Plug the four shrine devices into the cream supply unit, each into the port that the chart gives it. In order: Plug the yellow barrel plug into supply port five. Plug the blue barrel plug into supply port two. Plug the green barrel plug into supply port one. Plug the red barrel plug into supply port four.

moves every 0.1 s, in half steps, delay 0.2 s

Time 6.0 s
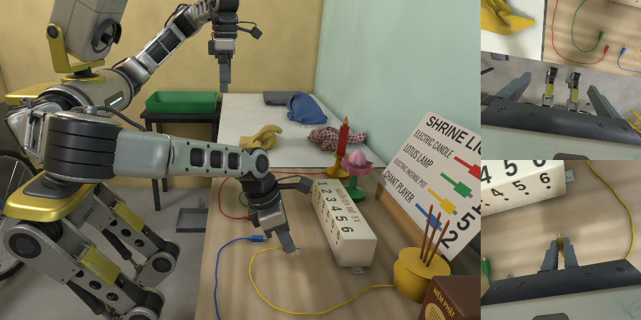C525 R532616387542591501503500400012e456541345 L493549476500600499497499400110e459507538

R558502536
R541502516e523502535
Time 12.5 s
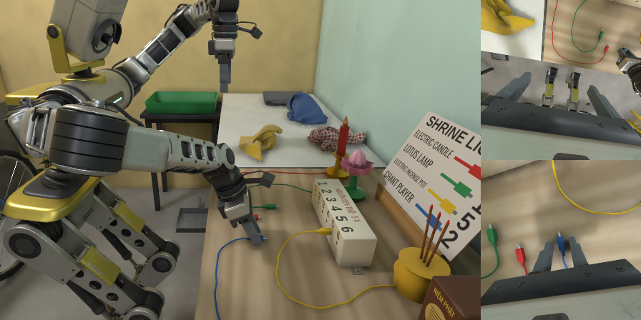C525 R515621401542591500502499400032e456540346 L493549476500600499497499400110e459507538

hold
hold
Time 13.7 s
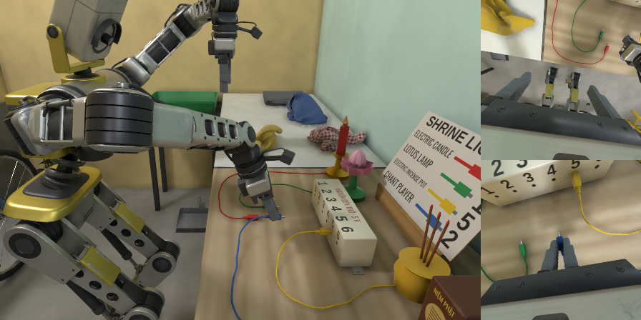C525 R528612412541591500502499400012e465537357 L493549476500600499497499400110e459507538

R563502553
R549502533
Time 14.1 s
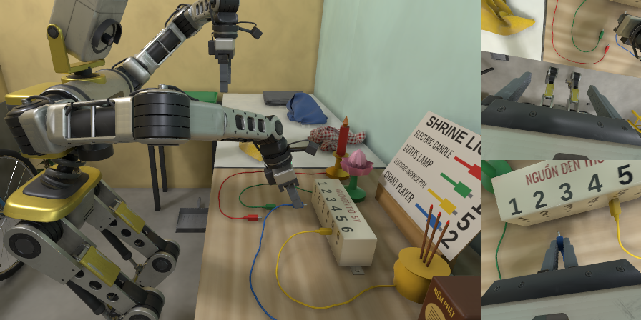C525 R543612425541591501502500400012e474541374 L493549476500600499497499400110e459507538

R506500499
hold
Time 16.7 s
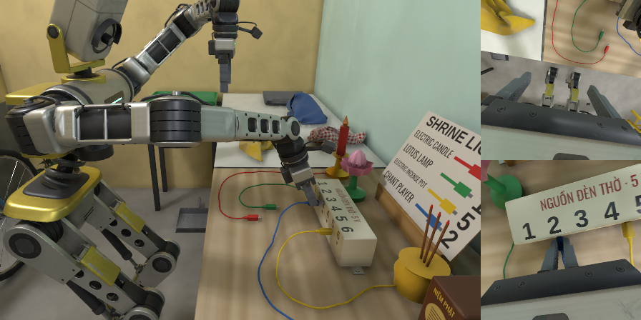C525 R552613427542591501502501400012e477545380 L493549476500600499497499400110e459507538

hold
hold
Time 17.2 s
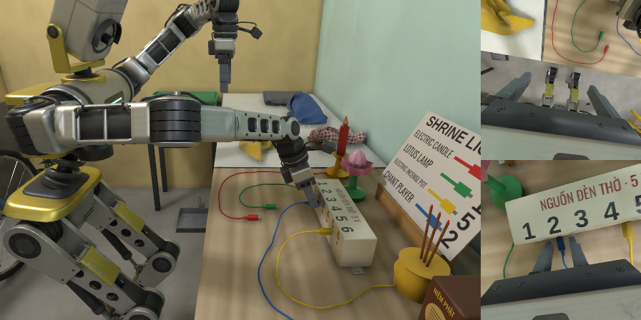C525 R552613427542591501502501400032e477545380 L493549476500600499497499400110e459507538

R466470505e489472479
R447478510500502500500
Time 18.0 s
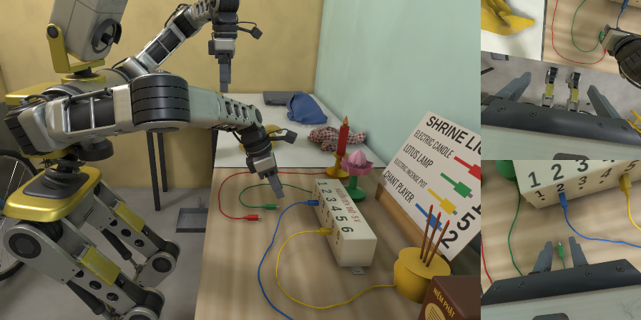C525 R529609433542591500500500400032e473535374 L493549476500600499497499400110e459507538

R483504505
hold
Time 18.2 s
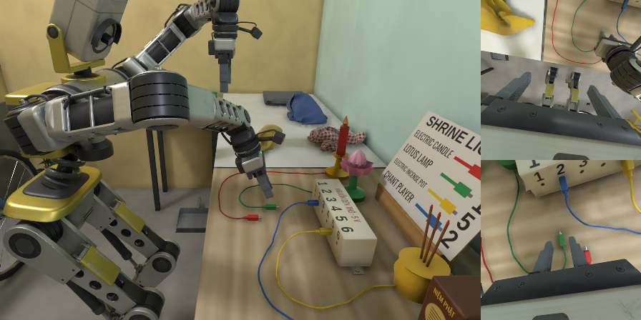C525 R523610435543590499499500400032e473534374 L493549476500600499497499400110e459507538

hold
hold
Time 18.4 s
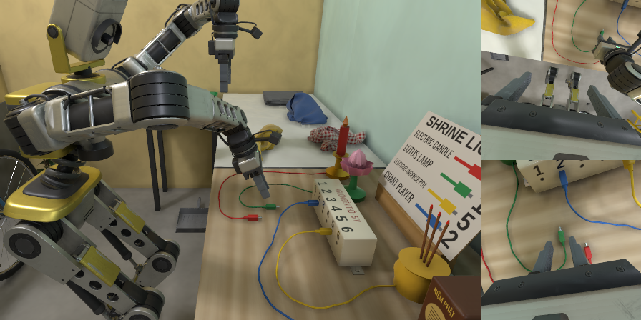C525 R522611435542591499499500400032e473534374 L493549476500600499497499400110e459507538

R502502500
R506510499
R510522500
R514532500
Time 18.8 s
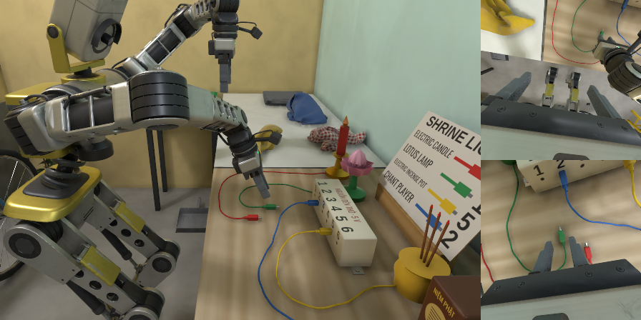C525 R522611435542591499499500400032e473534374 L493549476500600499497499400110e459507538

R516538500502502500500
R510536500
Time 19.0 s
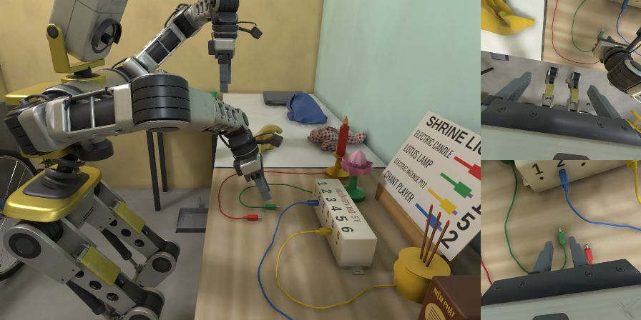C525 R523612435542591499499500400032e473535375 L493549476500600499497499400110e459507538

R506526499
R502514500
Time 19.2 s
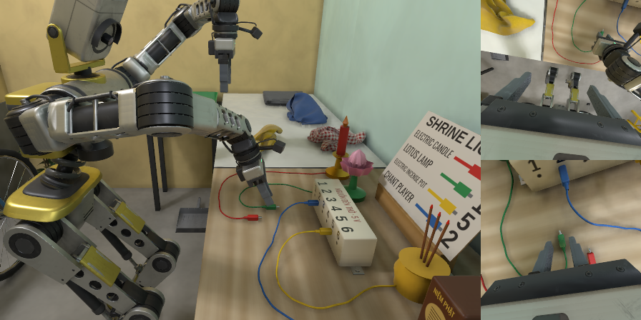C525 R525617435542591500498500400032e474538375 L493549476500600499497499400110e459507538

hold
hold
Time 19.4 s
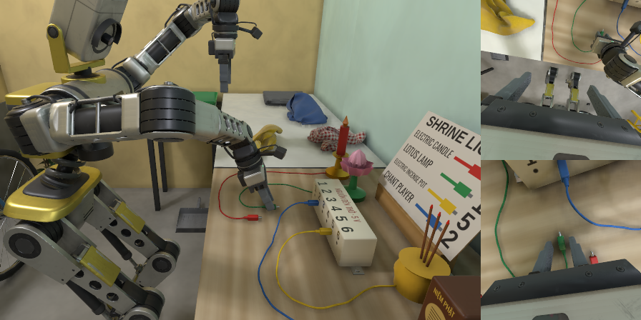C525 R526621435542591500498500400032e475540376 L493549476500600499497499400110e459507538

R500500500500500500468
hold
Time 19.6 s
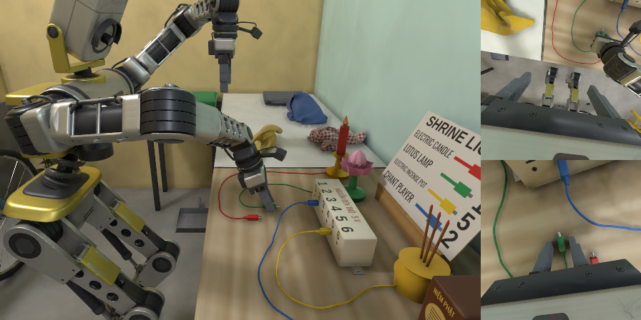C525 R526621435542591500498501400032e475540376 L493549476500600499497499400110e459507538

hold
hold
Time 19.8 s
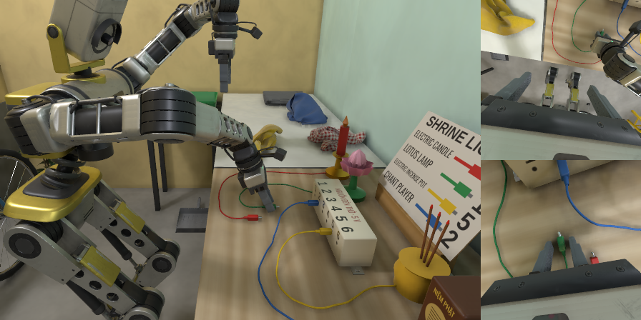C525 R526621435542591500498501400032e475540376 L493549476500600499497499400110e459507538

hold
hold
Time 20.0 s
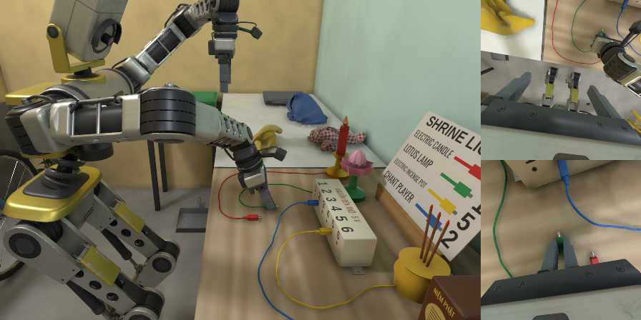C525 R526621435542591500498501400012e475540376 L493549476500600499497499400110e459507538

R506484501
R514466502
R535458505500498500500
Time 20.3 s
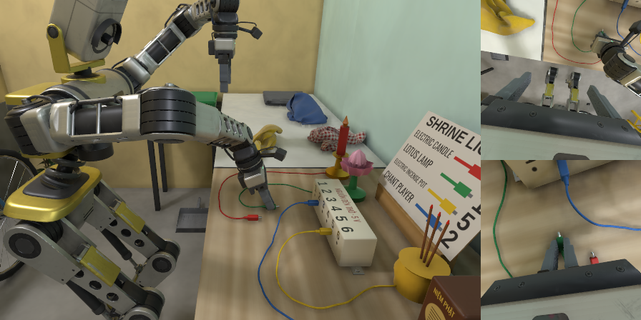C525 R526621435542591500498501400012e475540376 L493549476500600499497499400110e459507538

R555462506498496498500
R572478509498494498500
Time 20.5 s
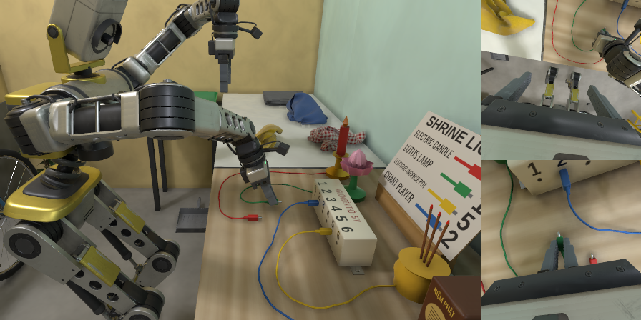C525 R527618435542591500498501400012e475539376 L493549476500600499497499400110e459507538

R578494510500494500500
R566502506500496500500
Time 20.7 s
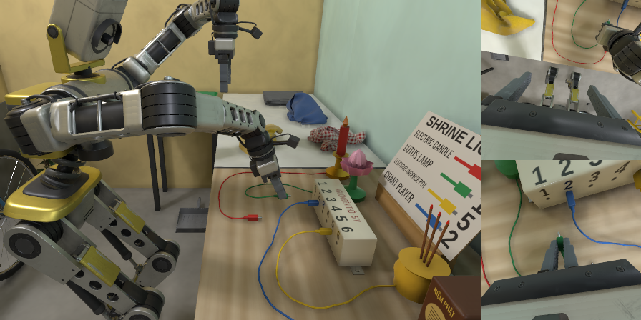C525 R533613436542591500500500400012e475538378 L493549476500600499497499400110e459507538

R543502504
R521500503
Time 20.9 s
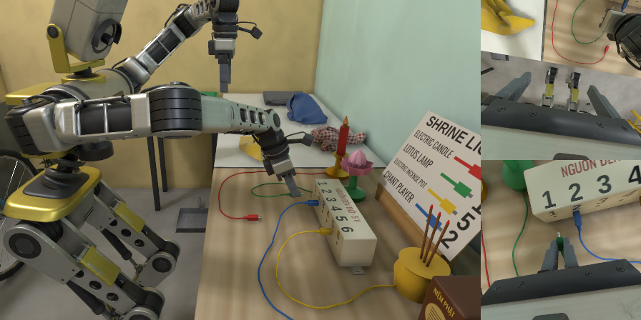C525 R544612437542591501502500400012e477541382 L493549476500600499497499400110e459507538

R506500501
hold
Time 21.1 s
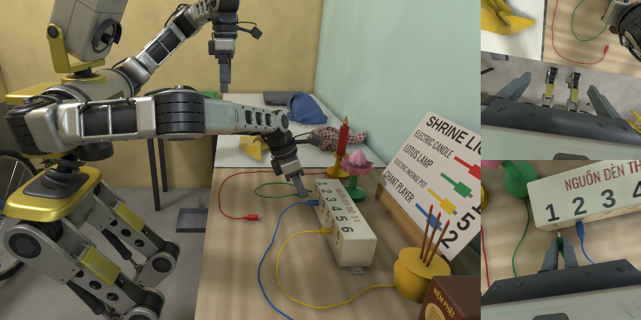C525 R547613437542591501503499400012e478543385 L493549476500600499497499400110e459507538

hold
R502500500
R508500499
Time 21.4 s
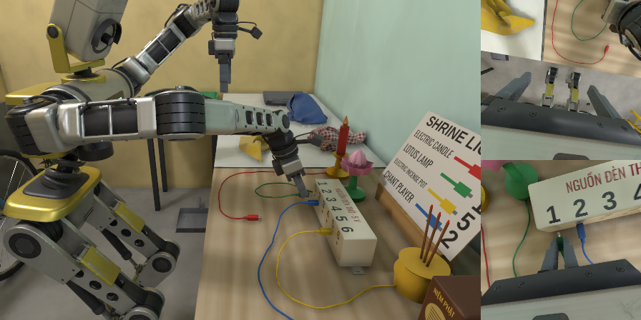C525 R548613437542591501503500400012e478543386 L493549476500600499497499400110e459507538

R510502499
R510502499
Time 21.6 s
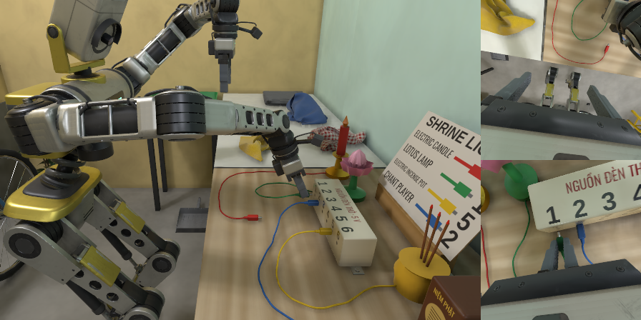C525 R549613437542591501503499400012e478543386 L493549476500600499497499400110e459507538

R510500500
R512500500
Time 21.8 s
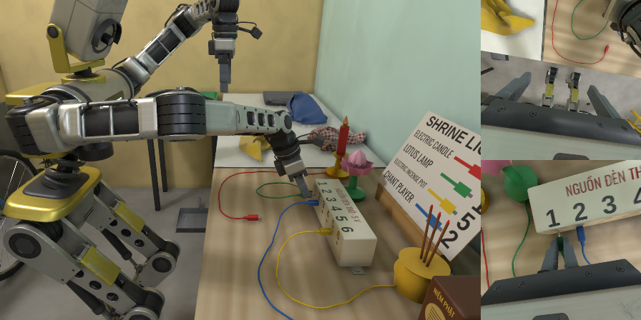C525 R549613437542591501502500400012e478544386 L493549476500600499497499400110e459507538

R514500500
R516500500
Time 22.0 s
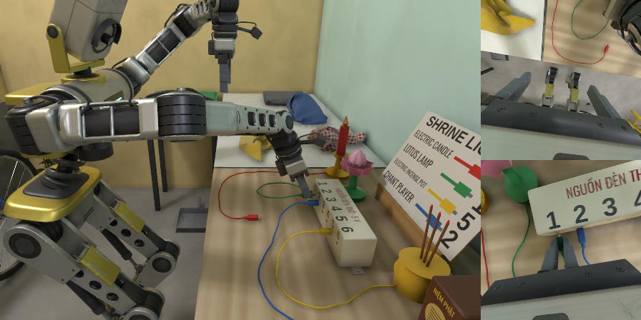C525 R550613437542591501503499400012e478544387 L493549476500600499497499400110e459507538

R518500499
R522500501
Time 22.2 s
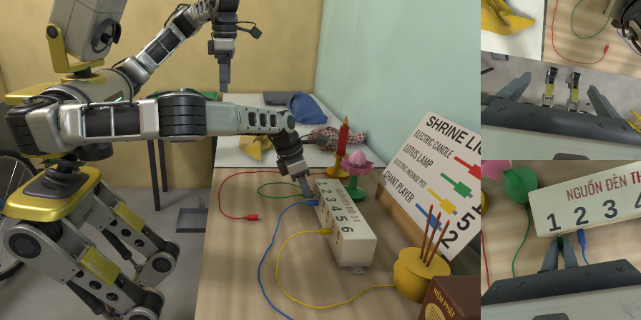C525 R551613437541591501503499400012e479545388 L493549476500600499497499400110e459507538

R522500501
hold
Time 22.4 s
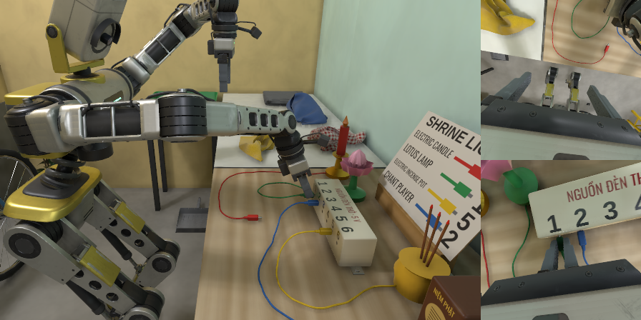C525 R552613437541591500503499400012e479545388 L493549476500600499497499400110e459507538

R516500500501498496500
R512500500
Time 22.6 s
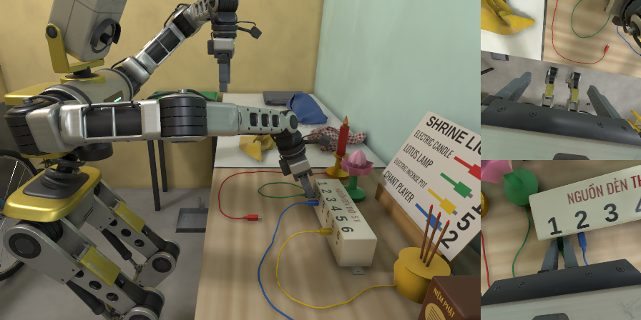C525 R552613437541591500502499400012e479546389 L493549475500600499497499400110e459507538

R508500499
R502500500
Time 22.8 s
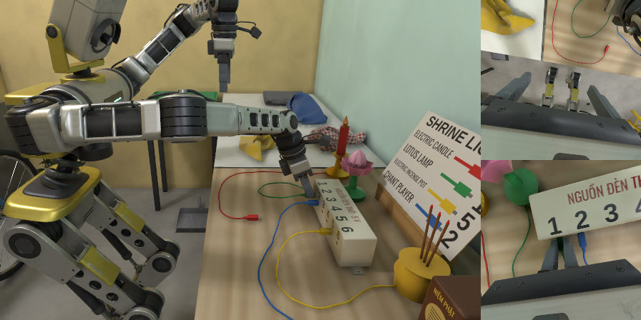C525 R552613437540591501503499400012e479546389 L493549476500600499497499400110e459507538

R500500500e497492494
R500500500e498488500
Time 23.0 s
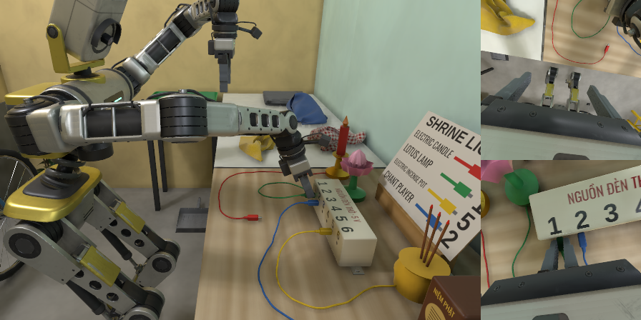C525 R552613437541591501503500400012e479546389 L493549476500600499497499400110e459507538

Re500496502
hold
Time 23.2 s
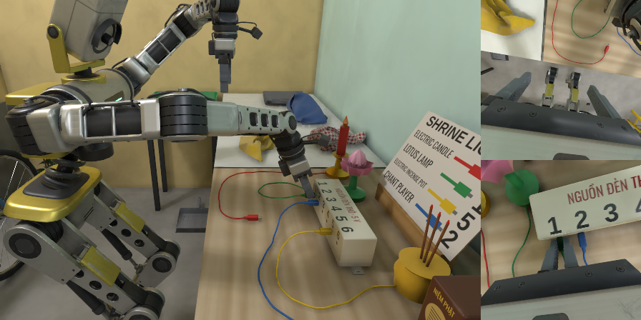C525 R552613437542591501503500400012e479545388 L493549476500600499497499400110e459507538

hold
R500500500500500500520
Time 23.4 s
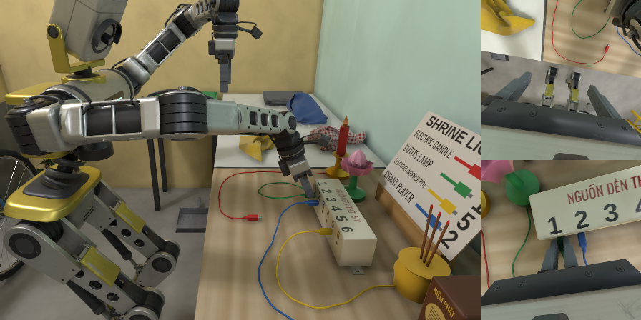C525 R552613437542591501503500400012e479544388 L493549476500600499497499400110e459507538

hold
hold
